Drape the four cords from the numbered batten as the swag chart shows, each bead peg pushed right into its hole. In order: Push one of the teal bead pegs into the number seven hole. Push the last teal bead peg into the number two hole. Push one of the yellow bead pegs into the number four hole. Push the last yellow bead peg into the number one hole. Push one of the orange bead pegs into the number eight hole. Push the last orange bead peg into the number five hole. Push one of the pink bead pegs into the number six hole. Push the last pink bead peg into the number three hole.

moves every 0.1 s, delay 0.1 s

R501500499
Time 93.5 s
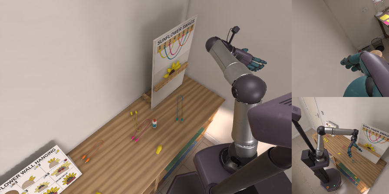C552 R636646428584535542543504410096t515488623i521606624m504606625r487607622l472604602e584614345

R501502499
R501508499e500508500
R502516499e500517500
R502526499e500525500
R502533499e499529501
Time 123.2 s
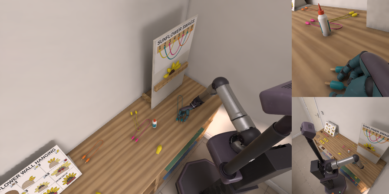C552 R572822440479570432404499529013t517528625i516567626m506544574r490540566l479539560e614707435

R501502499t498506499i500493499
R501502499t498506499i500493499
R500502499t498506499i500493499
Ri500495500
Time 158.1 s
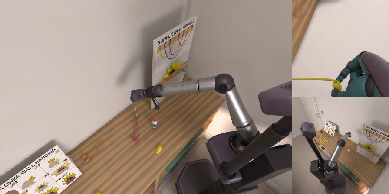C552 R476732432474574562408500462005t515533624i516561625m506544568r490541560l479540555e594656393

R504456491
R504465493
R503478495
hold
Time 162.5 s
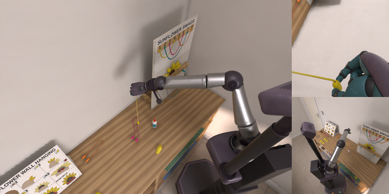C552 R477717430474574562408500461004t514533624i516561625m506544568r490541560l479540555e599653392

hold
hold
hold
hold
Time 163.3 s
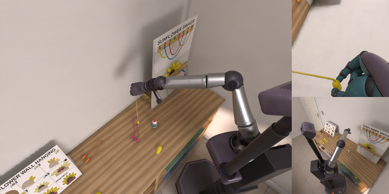C552 R477717430474574562408500461004t516533623i516561625m506544568r490541560l479540555e599653392

hold
hold
R513500508e510500510
R525500517e520499515
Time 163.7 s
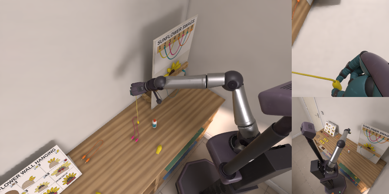C552 R477717430474574562408500461004t515533624i516561625m506544568r490541560l479540555e599653393

R541501530500499500500e534498522
R552502537500498500500
R563506541500496500500
R571512541500494500500
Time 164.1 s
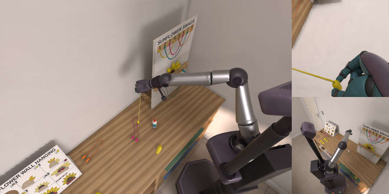C552 R489718439473574562408500460004t515533624i516561625m506544568r490541560l479540555e612652400

R579519537500492500500
R583525530500491500500
R584531521500490500500
R584536513500490500500
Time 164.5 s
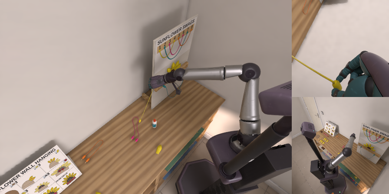C552 R512724451468574560412500453004t515533624i516561625m506544568r490541560l479540555e636657412

R584540508500490500500
R584540507500490500500
R585537511500490500500
R586532517500489500500
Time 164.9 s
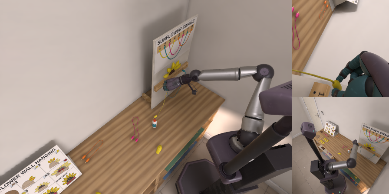C552 R538737454462574556417500444004t515533624i516561625m506544568r490541560l479540555e662671418

R586526524499489500500
R585520531499489500500
R583514539500490500500
R574509546500490500500
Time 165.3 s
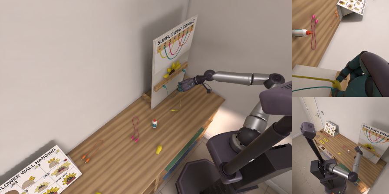C552 R564744462456574551424500435004t515533624i516561625m506544568r490541560l479540555e686691417

R543506552500492500500
R505503553499494499500
R470501545499496499500
R451499532
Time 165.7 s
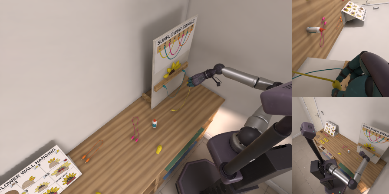C552 R576746478451573548430500429004t515533624i516561625m506544568r490541560l479540555e685701422

R449498520
R456497512
R471498507
R484498503
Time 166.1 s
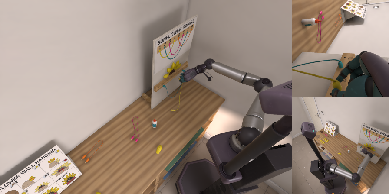C552 R561746485451574546431500428004t515533624i516561625m506544568r490541560l479540555e672701429

hold
hold
hold
hold
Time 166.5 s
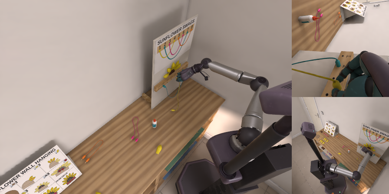C552 R558745485452574547431500428004t515533624i516561625m506544568r490541560l479540555e671701430

Rt501504499
hold
R500500499
hold
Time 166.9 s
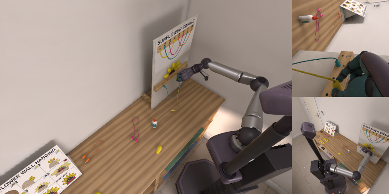C552 R558745485452574547431500428004t515533624i516561625m506544568r490541560l479540555e671701430

hold
hold
hold
hold
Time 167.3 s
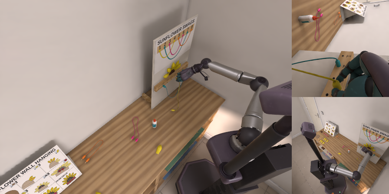C552 R558746485452574547431500428004t515533624i516561625m506544568r490541560l479540555e670701430

hold
hold
hold
hold
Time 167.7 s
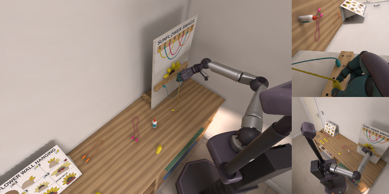C552 R558746485452574547431500428004t515533624i516561625m506544568r490541560l479540555e670701430

hold
R497512504500499499500
R493523508499498499500
R490531511
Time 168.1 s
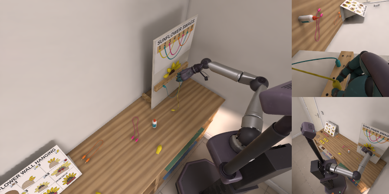C552 R558747486452574547431500428004t515533624i516561625m506544568r490541560l479540555e669702431

R490530510499498499500
R492520508
R493511506
R493503506
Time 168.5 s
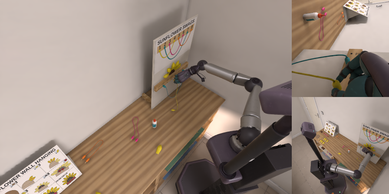C552 R555756489451575545432500426004t515533624i516561625m506544568r490541560l479540555e664707433

R493500506
R493499506
R495499506500501500500
R496499503
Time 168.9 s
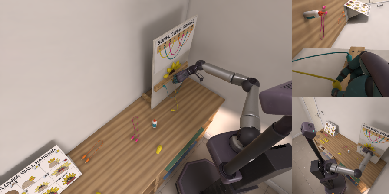C552 R552756492452575545432500426004t515533624i516561625m506544568r490541560l479540555e661708435

hold
hold
R500499500
hold
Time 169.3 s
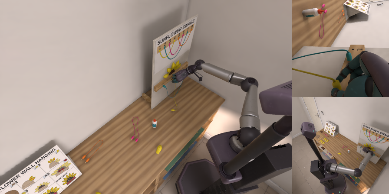C552 R552756492452575545432500427004t516533624i516561625m506544568r490541560l479540555e661708435

hold
hold
hold
hold
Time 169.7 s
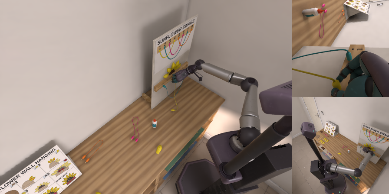C552 R552756492452575545432500427004t516533624i516561625m506544568r490541560l479540555e660708435

hold
hold
hold
R500500500
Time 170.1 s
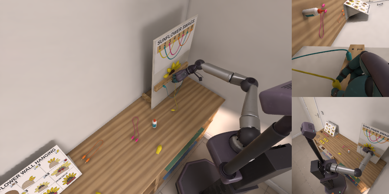C552 R552756492452575545432500427004t516534624i516561625m506544568r490541560l479540555e660708435

R499500501t500507498i501493498
R497500503t500512496i502488496m500500499r500500499l500500499
R496499504t500513496i502486496m500500497r500501498l500501498
R496499505t500516494i502484494r500501497e493508503
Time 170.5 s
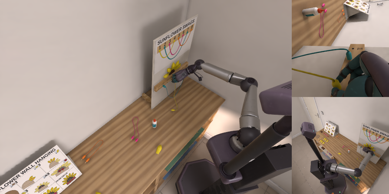C552 R551756493452575545432500427002t516535624i516560625m506544567r490542559l479540554e659708435

R496499505t501519493i503481493m500500497l500501498e493508503
R495500506t501522491i503478491m500501498r499501498l500501498e490506504
R494500506t501524490i504475489
Rt502527488i506472487
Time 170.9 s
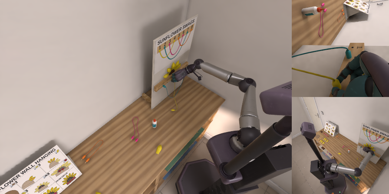C552 R550756494452575544432500427002t516536623i516560625m506545563r490543557l478542551e658710436

Rt502528487i506471486m500500499r500500499
hold
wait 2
R500500499t501514495i503484494
R502500496t500499500i500499500
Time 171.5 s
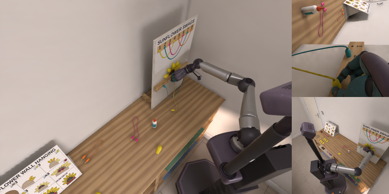C552 R550756495452575545432500427001t516536623i516560625m506545563r490543556l478542551e657710436

R503498495t500498500i500502500
R505496494t500496500i499504500
R510491489t500493500i499507500m500500502r500499502l500499501
R517486482t500492500m500499507r500497503l500500503
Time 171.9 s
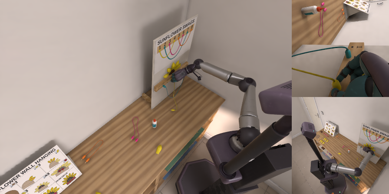C552 R550755493452575545432500427009t516531623i515565625m506545563r490542556l478542551e659709435

R525488472499501499500t499495501m500499505r500498506l500499503
R529494465497505498500i500501500m500498505r500499504l501498506
R525508464492516494500m500498504r500500503
R517521468487528490500r500500502l500500503
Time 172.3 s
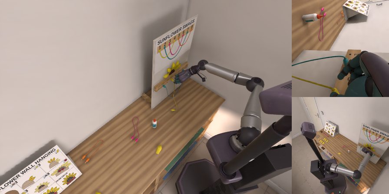C552 R558753485456577545428500431015t515526624i515569625m506542570r490540562l479539557e670702430

R508528474481536488500m500500502r500500502l500500502
R503529481478541488500m500501502r500500502
R501528485476542490500r500500502
R501526488475543492500r500500502
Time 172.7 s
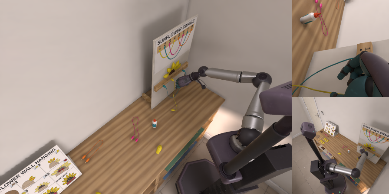C552 R561763477484591539407499464015t515526624i515569625m506542572r490540565l478539559e665685426

R502525490474543495500m500501501
R502525491474544498500m500501501
R503525491474544502500m500501501
R504526490474544505500m500501501
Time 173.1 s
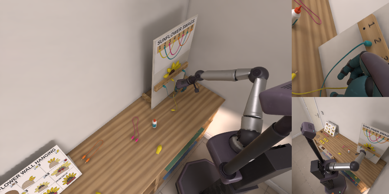C552 R562772474501599515401499511015t515526624i515569625m506543573r490540566l478539559e652675424

R505527490475543508500
R506527490476543510500
R506528490477543513500
R507528489479543516500
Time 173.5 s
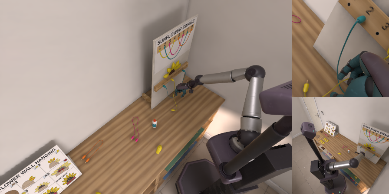C552 R563780470492599489416499554015t515526624i515569625m506544574r490540566l478539559e647673424

R508529488481543519500
R509529488483543520500
R509529487486543522500
R508530486488543523500
